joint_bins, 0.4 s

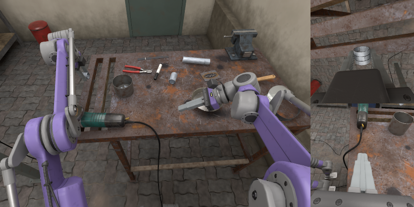R joints 21 6 113 56 97 75, 396 -136 131, 9 81 -58, 99 -11 0, 0. L joints 13 49 79 6 71 -110, 684 318 65, 21 -3 -98, -97 11 -21, 35. Torso joints 280. Camera 32 -5 665, 59 -4 -80, -7 -100 0

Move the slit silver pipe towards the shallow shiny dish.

129 128 128 128 128 128 5 125 119 131 124 127 146 81 128
